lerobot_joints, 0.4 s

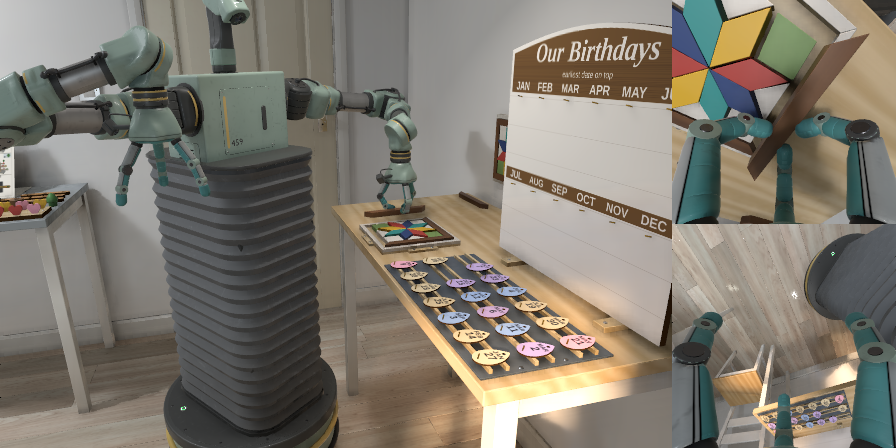R joints 99 80 -70 139 -118 137 100, 275 -353 258, 0 0 -100, 0 100 0, 142, tips 0 -82 147, 71 41 147, -71 41 147. L joints 64 78 -81 131 -135 97 -130, 322 364 46, 0 0 -100, -90 -43 0, 26, tips 0 22 132, 19 -11 132, -17 -9 132. Torso joints 312. Base. Camera 1110 -810 468, -63 71 -31, 75 66 -4
{"right_j1.pos": 99.3, "right_j2.pos": 80.3, "right_j3.pos": -70.2, "right_j4.pos": 138.7, "right_j5.pos": -118.3, "right_j6.pos": 137.0, "right_j7.pos": 100.5, "right_grip.pos": 100, "right_thumb_x.pos": 0.0, "right_thumb_y.pos": -81.8, "right_thumb_z.pos": 146.7, "right_index_x.pos": 70.7, "right_index_y.pos": 40.8, "right_index_z.pos": 146.7, "right_middle_x.pos": -70.7, "right_middle_y.pos": 40.8, "right_middle_z.pos": 146.7, "left_j1.pos": 63.7, "left_j2.pos": 78.2, "left_j3.pos": -81.0, "left_j4.pos": 131.4, "left_j5.pos": -134.8, "left_j6.pos": 97.1, "left_j7.pos": -129.9, "left_grip.pos": 18, "left_thumb_x.pos": 0.0, "left_thumb_y.pos": 22.1, "left_thumb_z.pos": 132.0, "left_index_x.pos": 19.3, "left_index_y.pos": -11.1, "left_index_z.pos": 132.4, "left_middle_x.pos": -16.5, "left_middle_y.pos": -8.7, "left_middle_z.pos": 131.9, "t1.pos": 312.2, "forward.pos": 0.0, "left.pos": 0.0, "turn_left.pos": 0.0}

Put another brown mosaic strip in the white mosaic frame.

{"right_j1.pos": 99.3, "right_j2.pos": 80.3, "right_j3.pos": -70.2, "right_j4.pos": 138.7, "right_j5.pos": -118.3, "right_j6.pos": 137.0, "right_j7.pos": 100.5, "right_grip.pos": 100, "right_thumb_x.pos": 0.0, "right_thumb_y.pos": -81.8, "right_thumb_z.pos": 146.7, "right_index_x.pos": 70.7, "right_index_y.pos": 40.8, "right_index_z.pos": 146.8, "right_middle_x.pos": -70.7, "right_middle_y.pos": 40.8, "right_middle_z.pos": 146.8, "left_j1.pos": 62.5, "left_j2.pos": 78.0, "left_j3.pos": -81.6, "left_j4.pos": 131.0, "left_j5.pos": -135.4, "left_j6.pos": 95.3, "left_j7.pos": -130.7, "left_grip.pos": 16, "left_thumb_x.pos": 0.0, "left_thumb_y.pos": 21.7, "left_thumb_z.pos": 132.2, "left_index_x.pos": 16.3, "left_index_y.pos": -9.9, "left_index_z.pos": 131.0, "left_middle_x.pos": -15.3, "left_middle_y.pos": -9.3, "left_middle_z.pos": 131.5, "t1.pos": 312.2, "forward.pos": -0.1, "left.pos": -0.1, "turn_left.pos": 0.0}
